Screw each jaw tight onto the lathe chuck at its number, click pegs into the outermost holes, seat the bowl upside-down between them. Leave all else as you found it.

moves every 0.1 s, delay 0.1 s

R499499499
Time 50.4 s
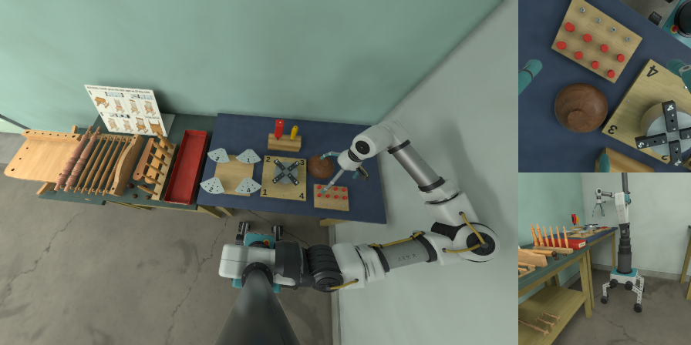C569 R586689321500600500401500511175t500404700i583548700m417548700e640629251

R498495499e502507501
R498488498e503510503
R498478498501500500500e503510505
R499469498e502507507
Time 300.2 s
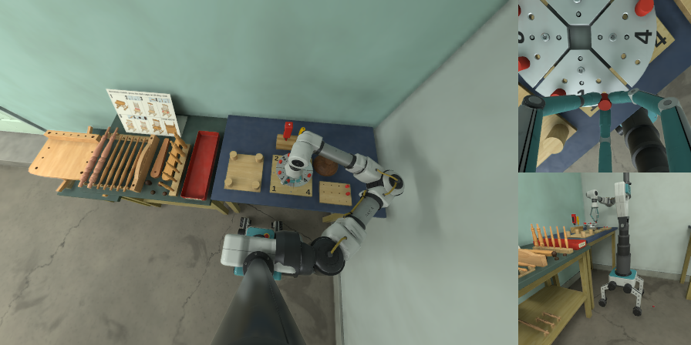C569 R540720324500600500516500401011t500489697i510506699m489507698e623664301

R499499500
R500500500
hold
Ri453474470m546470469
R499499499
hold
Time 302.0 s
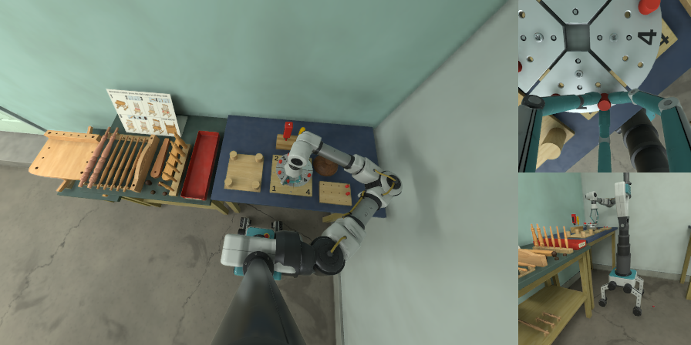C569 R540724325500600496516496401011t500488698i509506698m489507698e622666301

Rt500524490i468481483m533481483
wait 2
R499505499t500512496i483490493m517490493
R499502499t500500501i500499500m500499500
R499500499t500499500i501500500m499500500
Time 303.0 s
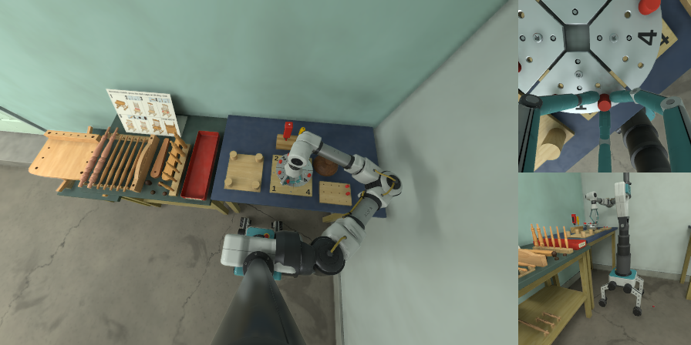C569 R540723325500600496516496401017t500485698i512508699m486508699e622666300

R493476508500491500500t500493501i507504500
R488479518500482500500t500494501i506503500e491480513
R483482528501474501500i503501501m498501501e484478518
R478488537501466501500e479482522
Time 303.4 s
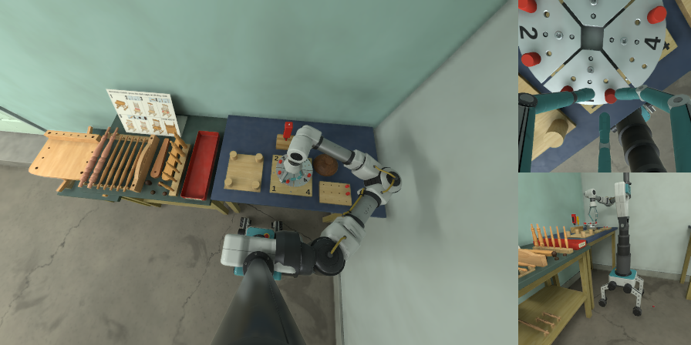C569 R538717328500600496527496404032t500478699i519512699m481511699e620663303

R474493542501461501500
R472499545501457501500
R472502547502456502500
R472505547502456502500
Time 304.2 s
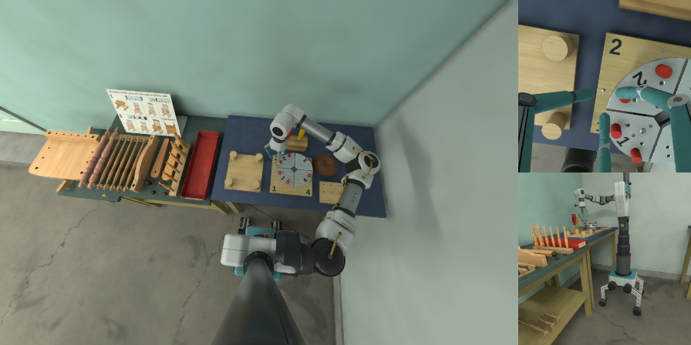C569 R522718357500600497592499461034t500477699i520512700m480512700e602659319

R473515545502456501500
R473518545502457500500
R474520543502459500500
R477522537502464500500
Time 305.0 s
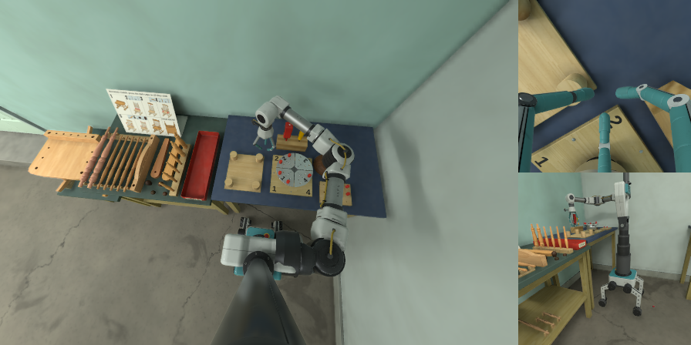C569 R509730381501600499593500538034t500477699i520512700m480512700e581662329

hold
hold
R499500499
hold
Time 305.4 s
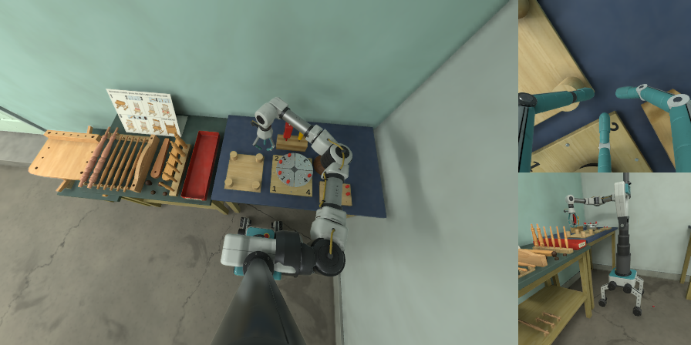C569 R508732382500600500591500541034t500477699i520512700m480512700e580663329

hold
R499499507500498500500
R499498516500496500500
R498497530500492500500
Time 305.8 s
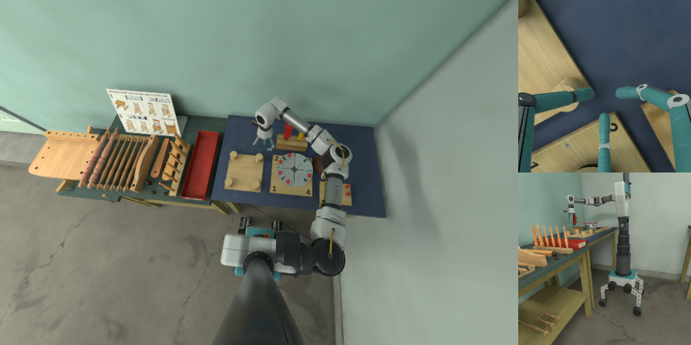C569 R508733383500600500591500542034t500477699i520512700m480512700e580663329

R498497540500489500500
R498497543500488500500
R499498541500489500500
R499498532501491500500
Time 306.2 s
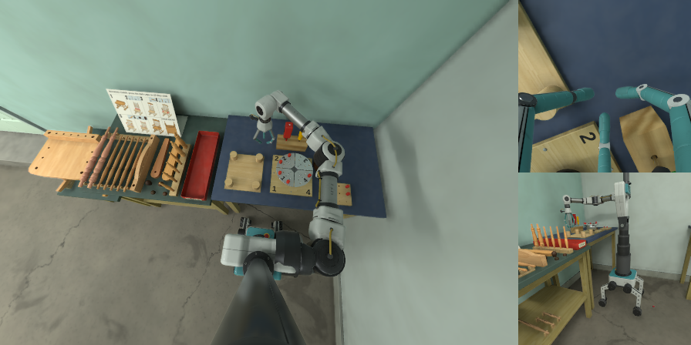C569 R508732394500600499586500551034t500477699i520512700m480512700e572662331

R499498522501494500500
R499498512
R499498505501498500500
hold
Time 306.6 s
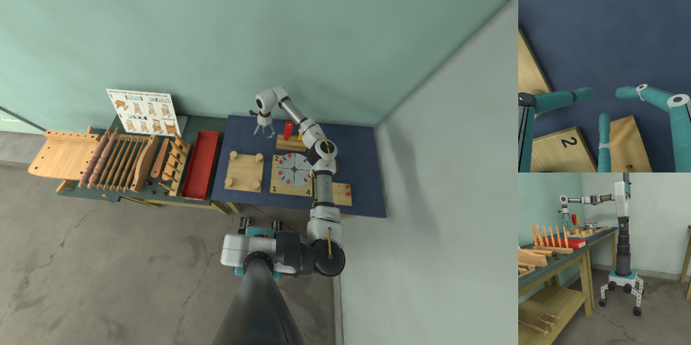C569 R508732402500600499582500557034t500477699i520512700m480512700e565660332

hold
hold
R499493499t500497501i502501500m498501500
R500486498
R501472496t500498500
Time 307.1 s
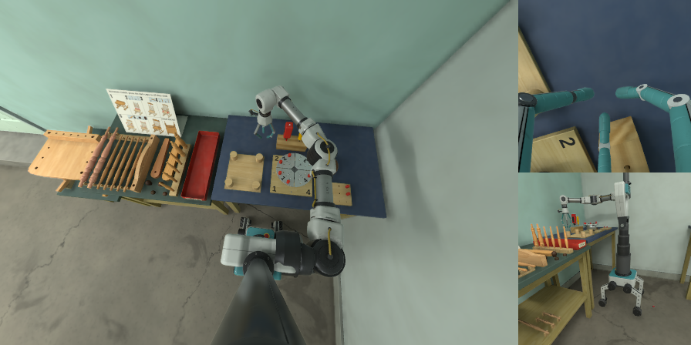C569 R508732402500600500582500558035t500476699i521512700m479512700e565660332

R504460492
R510446484
R517437475
R526435464
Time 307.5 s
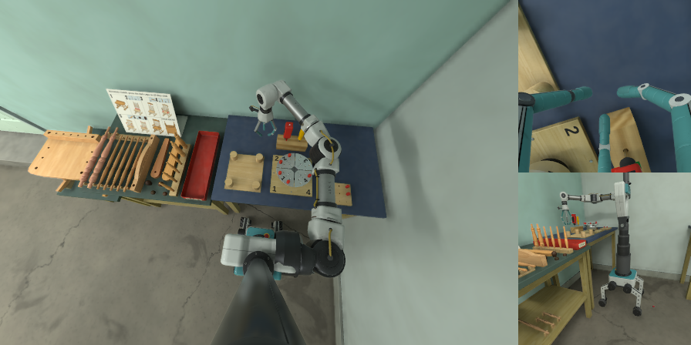C569 R509721400500600500582500558038t500475699i522513700m478513700e567655332

R533438456
R540445450500499500500
R546452446e561474474
R551461443
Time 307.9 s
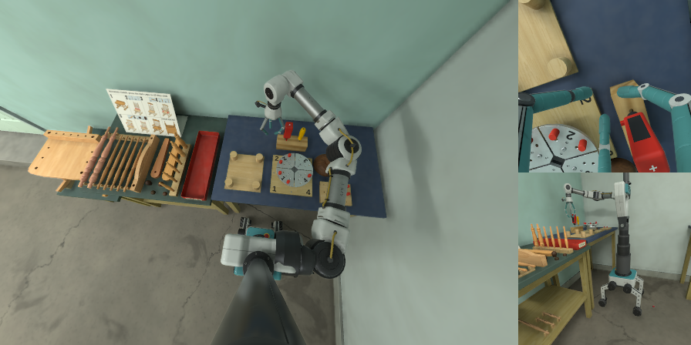C569 R519702389500600501582500558038t500475699i522513700m478513700e583647328

R555467441498499499500
R558475441
R561480443498499500500
R564486445499498500500e565478441
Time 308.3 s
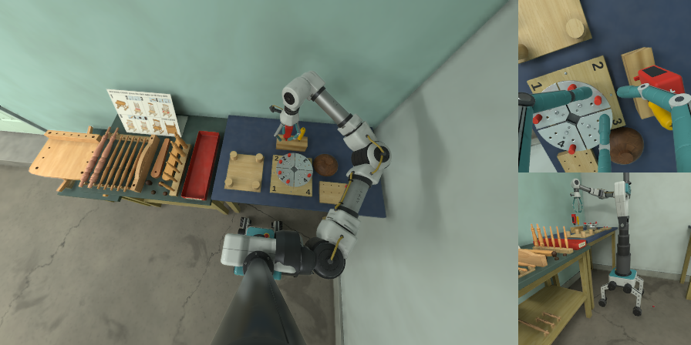C569 R536691372500600501581499559038t500475699i522513700m478513700e603642318

R566490447e562481437
R568495449e558486433
R569500450498499500500
R571506455
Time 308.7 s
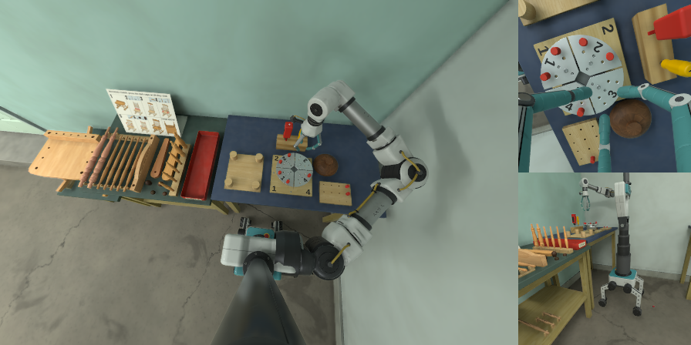C569 R556687355500600501580499560038t500475699i522513700m478513700e622636299

R572510457499499500500
R573515460
R574519463499499499500
R573525467499499499500
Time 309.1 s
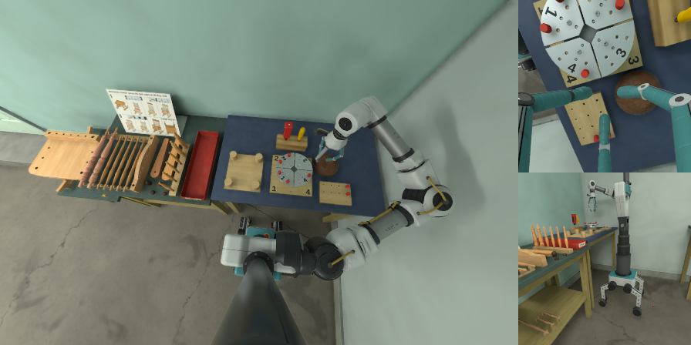C569 R579690342499600501579500561038t500475699i522513700m478513700e637641278

R572530470499499499500
R570537473
R568543476500499499500
R564550479
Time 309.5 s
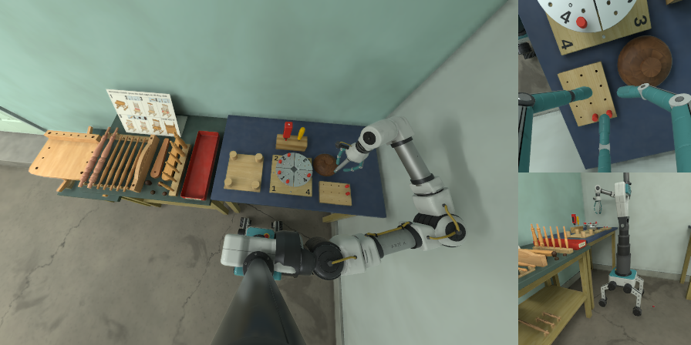C569 R602699332500600500579500562038t500475699i522513700m478513700e644648257

R559556483500499499500
R551563486
R541566489500499500500
R529564492
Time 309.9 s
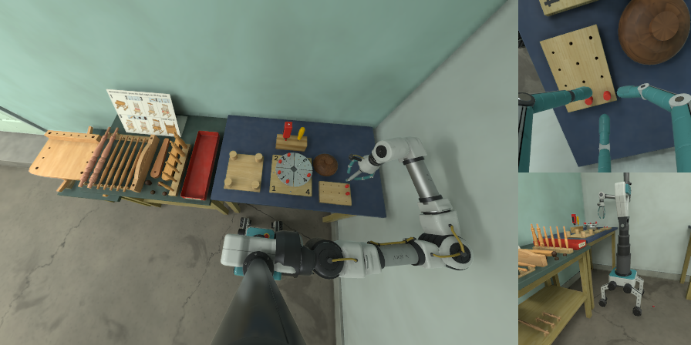C569 R621716327500600500578500562038t500475699i522513700m478513700e646653242

R519556494
R509544496
R503530498501500499500
R500517499
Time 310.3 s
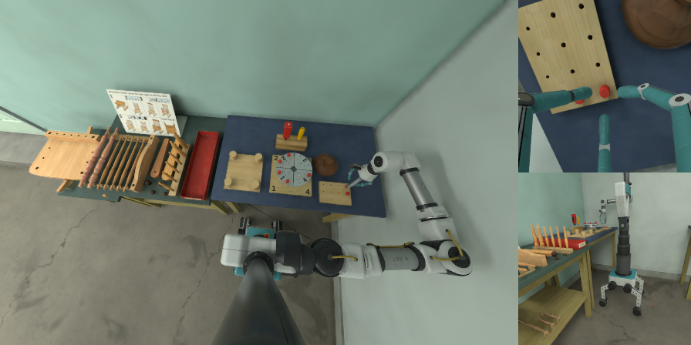C569 R629735325499600499578501563038t500475699i522513700m478513700e646655238

hold
hold
hold
R499499499
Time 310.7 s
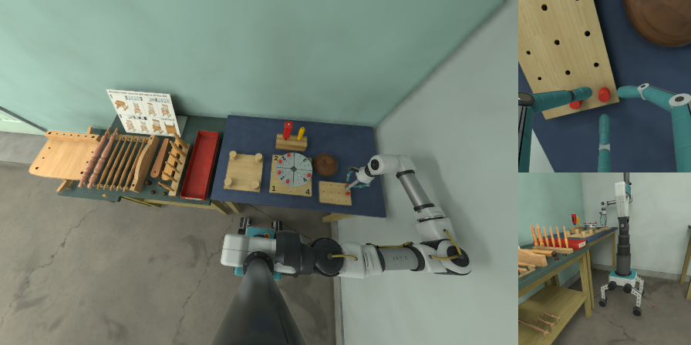C569 R630740325500600500578500563038t500475699i522513700m478513700e646655238

hold
R499502499t500505500i495497500m505497500
R498508499
R498513499t500505500i495497500m505497500
R498514499t500505500i495497500m505497500
R498511499i495497500m505497500
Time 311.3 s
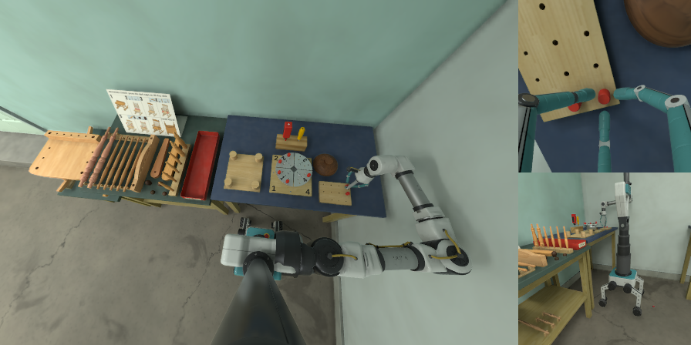C569 R629742325500600500578500563027t500480699i517510700m483510700e646655238

Rt500505500i495497500m505497500
R499502499t500505500i495497500m505497500
Rt500505500i495497500m505497500
Rt500504498i493496497m507496497
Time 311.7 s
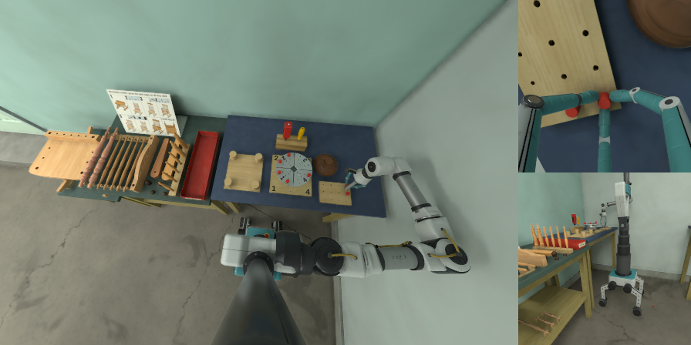C569 R629745325500600500578500563015t500486700i512507700m488507700e646656239

Rt500514494i481489491m519489491
Rt500524490i469482484m531482484
Rt500526489i466481482m534481482
R498497499
R499495499i467480482m533480482
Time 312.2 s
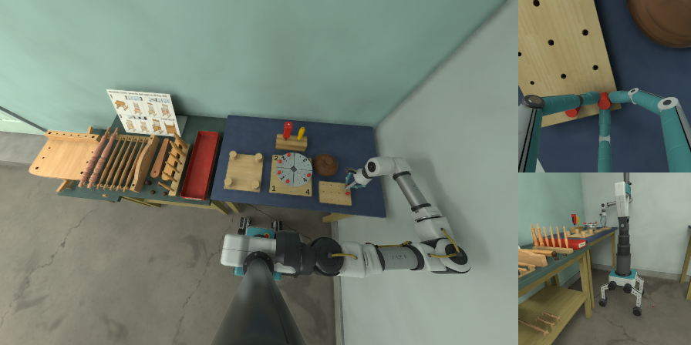C569 R629745325500600500578500563011t500488698i510506699m490506699e646656239

R499491499
R499488499
R498488499
hold
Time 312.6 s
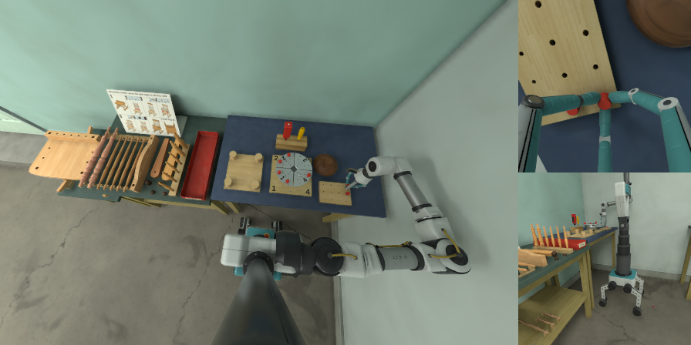C569 R629743325500600500578500563011t500488698i510506699m490507699e646656238

hold
hold
hold
R497493500t500528488i462477477m539476477
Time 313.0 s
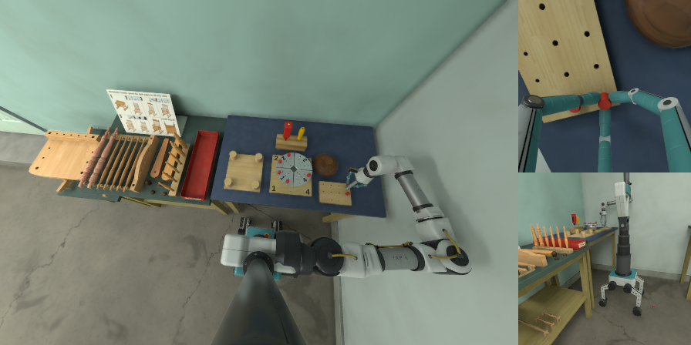C569 R629742325500600500578500563011t500488698i510506699m490507699e646655238

R494488502t500535484i454473470m546472470
R484480508t500536483i453473469m547471468
R473475514
R458471523e500496531
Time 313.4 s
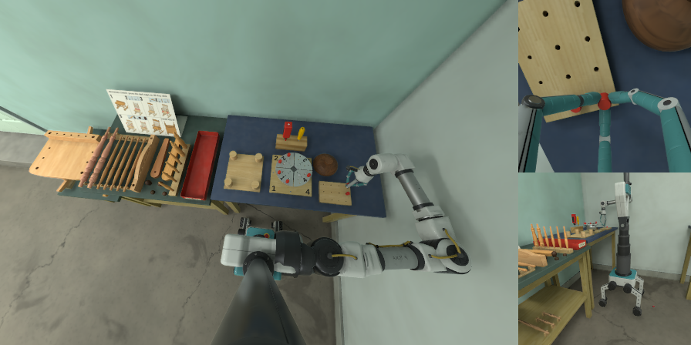C569 R627738326500600500578500563011t500488698i509506699m490506699e646655239

R446469529e497494543
R436468534
R431469537
R429471538
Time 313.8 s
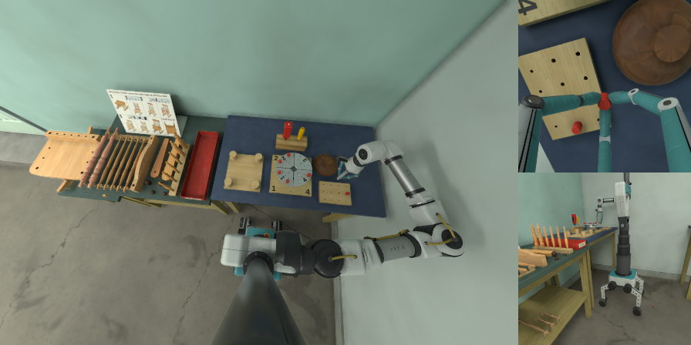C569 R611729335500600500578500563011t500488698i509506699m490506699e645654251

R428474538
R428476538
R427478539
R427481539e469491564
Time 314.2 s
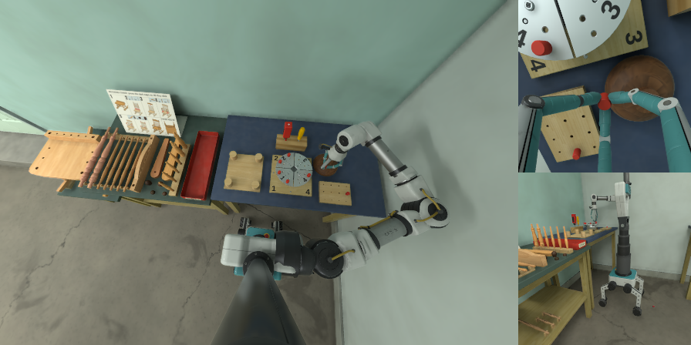C569 R589721347500600500578500563011t500488698i509506699m490506699e640652272

R429485538e464491563
R436492533e466493553
R446498528
R462504519
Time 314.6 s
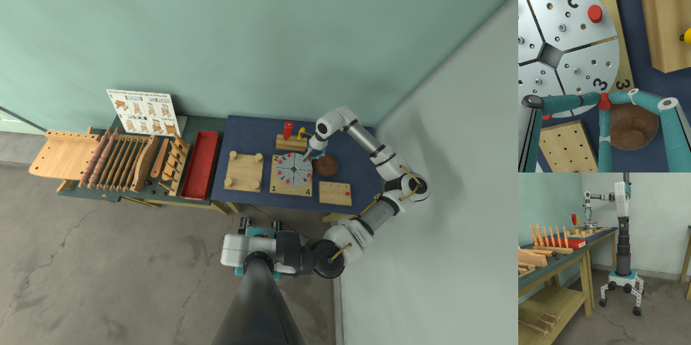C569 R568717359500600499578500563011t500488698i509506699m490506699e629649292

R477508511
R489507504
R495504501
Rt500535484i454472469m548471467
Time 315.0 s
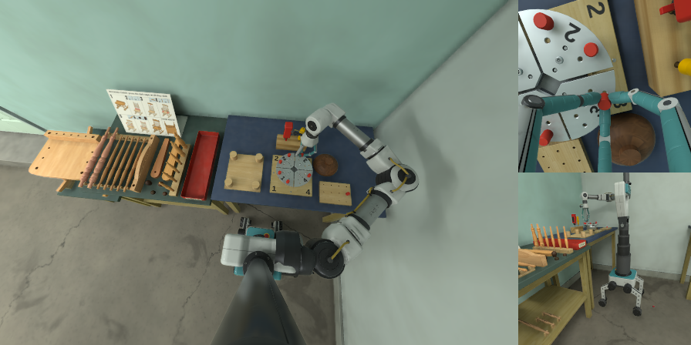C569 R561720363500600500578500563011t500488698i509506699m490506699e623650300

hold
hold
R499502499t500533485i455474471m545472470
R499504499t500530487i459476474m542474473
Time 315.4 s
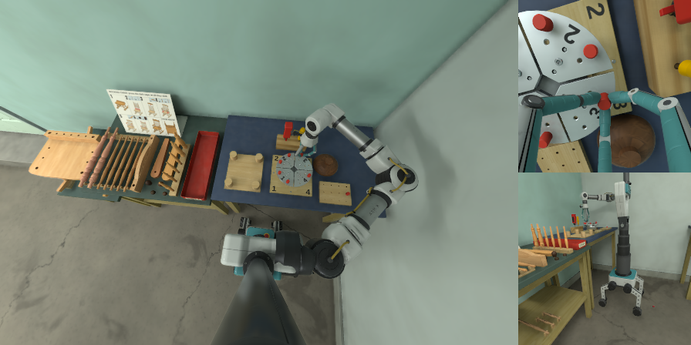C569 R560720363500600500578500563011t500488698i509506699m490506699e623650301

R499506499t500528488i461477476m540475475
R499506499t500527489i463478478m538476477
R499507499t500526490i464479480m537477478
R499507499t500525490i465479480m536477479
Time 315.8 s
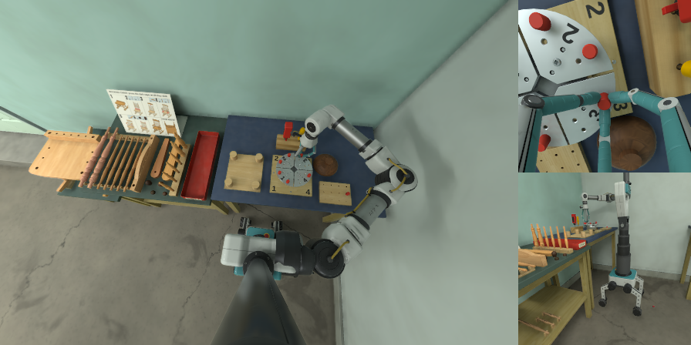C569 R560722363500600500578500563011t500488698i509506699m490506699e623651301

R499508499i466480481
R499509499t500524491m535478480
R498511499i467480482
R498512499
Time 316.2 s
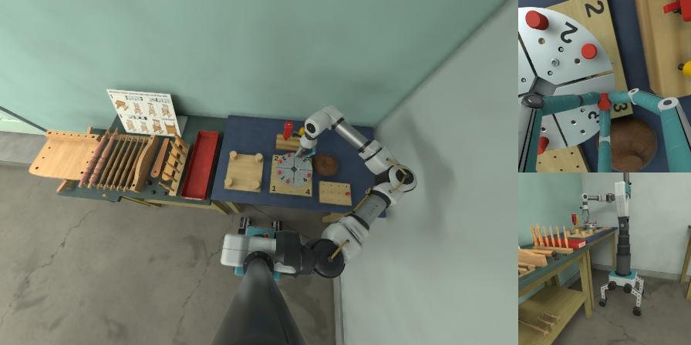C569 R560724364500600500578500563011t500488698i509506699m489506699e623652301

hold
R499509499
Rt500523491m534479481
Rt500525490i468481483m534480483
hold
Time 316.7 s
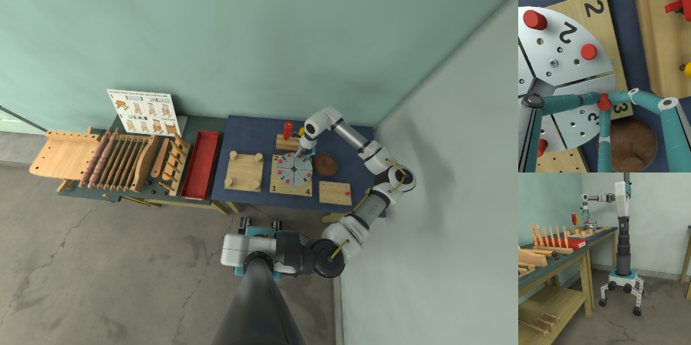C569 R561725364500600501578500563011t500488698i509506698m489506699e623652302

hold
R499505499t500513496i483490493m518490493
R499502499t500499500i500499500m500499500
R499500499i501500500m499500500
R499498499t500498500i501500500m499500500
R499491498t500499500i501501500m499501500
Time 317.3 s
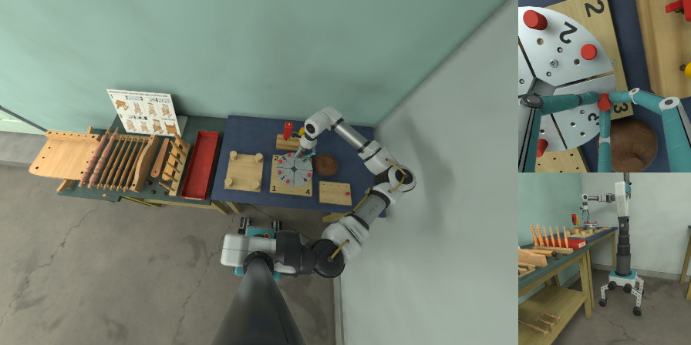C569 R561725364500600500578500563015t500486698i511507699m488507699e623652301

R500484498t500498500i502501500m498501500
R505480494t500491501i510505500m492505500
R513481488t500490501
R527486478t500494501m494503500
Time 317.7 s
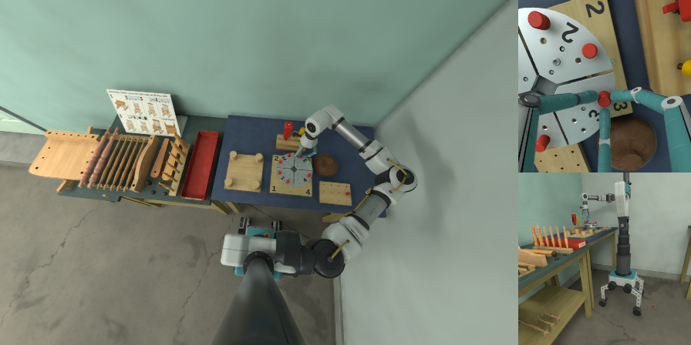C569 R561722363500600500578500563023t500482698i515509699m484509699e623651300

R540493468t500498500
R552500460
R560506454
R563510452e535506430
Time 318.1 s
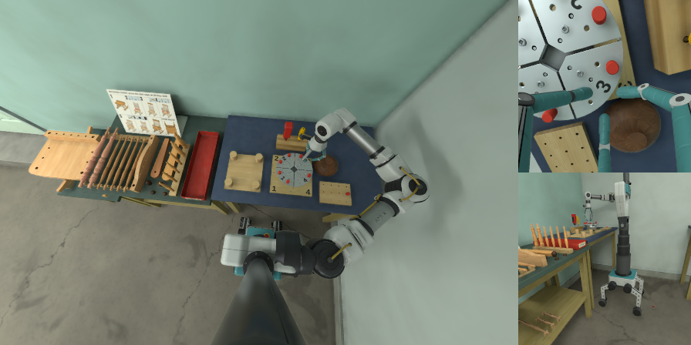C569 R572719355500600500578500563037t500475699i522512699m479512699e632651289

R564513451e531505426
R563515451
R563517452
R562520451
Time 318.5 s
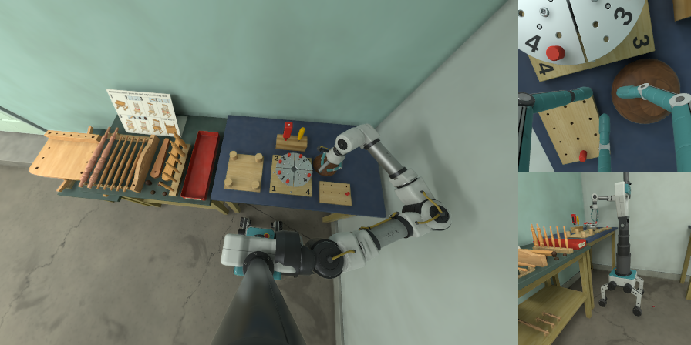C569 R592723341500600501578500563037t500475699i522513699m478512699e642652267

R562521452
R560523453
R558524455
R551525461
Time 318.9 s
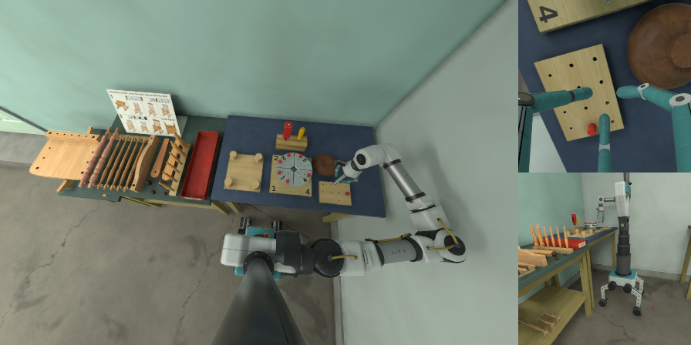C569 R611730326500600500578500563037t500475699i522512699m478512699e646654244

R542524468
R529520478
R517516486
hold
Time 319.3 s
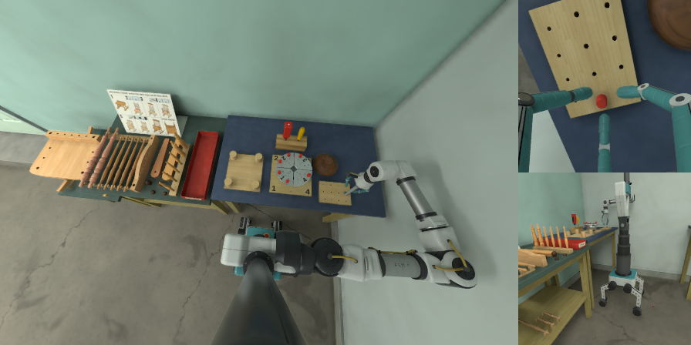C569 R626738316500600500578500563037t500475699i522513699m478512699e645654229

R502504496
hold
hold
hold
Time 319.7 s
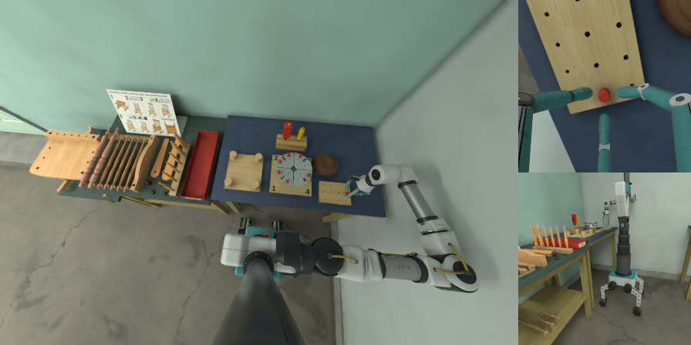C569 R628740314500600500578500563037t500475699i522512699m478512699e645654227

R499506500t500502500i498499500m502499500
R499512500t500504500i496498500m504498500
R499515500
R499513500t500504500i496498500m504498500
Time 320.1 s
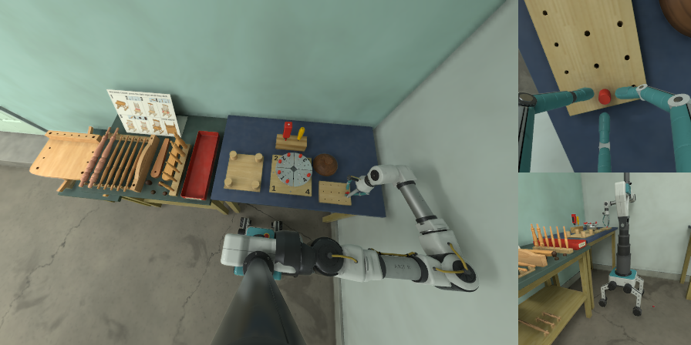C569 R628743314500600500578500563031t500478699i519511699m481511699e645654228

R499508499t500504500i496498500m504498500
Rm504498500
Rt500504500i497498500m504498500
Rt500504500i497498500m504498500
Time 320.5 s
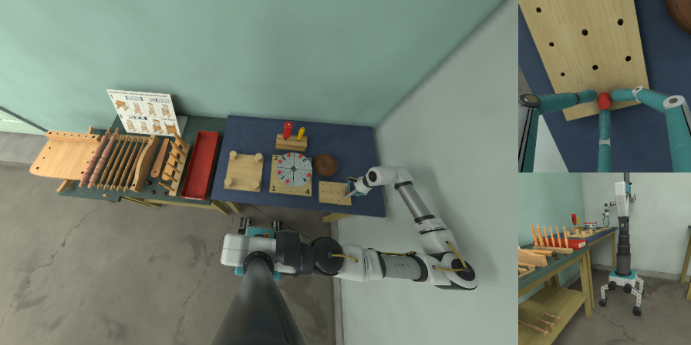C569 R628746314500600500578500563021t500482699i515509699m486508699e645655229

Ri497498500m504498500
Rt500504500i497498500m504497500
Rt500499500i496498500m500499500
Rt500508497i489494496m511493495
